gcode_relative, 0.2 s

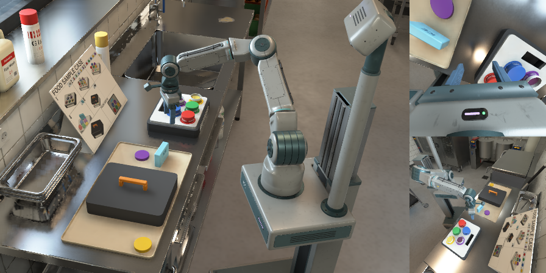R 395 -415 120, 1 -1 -100, 14 -99 1, 67. Base. Camera 653 1225 1217, -20 -79 -58, -98 21 4

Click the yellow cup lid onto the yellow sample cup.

G91 G1 X17.6 Y56.4 Z-0.5 A-0.1 B0.1 C1.2 S67.4
